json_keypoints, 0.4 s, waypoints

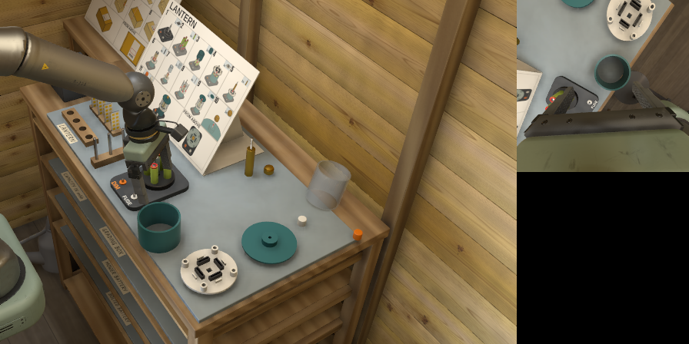R 412 -62 158, 10 -14 -99, -81 -59 0, 109. Camera -62 -975 1100, 48 58 -66, 81 -58 8
{"arm": {"points": [399.1, -45.8, 276.6, 463.8, -23.9, 158.5, 359.3, -100.3, 158.1]}}

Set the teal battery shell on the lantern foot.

{"arm": {"points": [402.2, -89.3, 242.2, 458.6, -57.7, 122.2, 347.1, -123.3, 122.2]}}
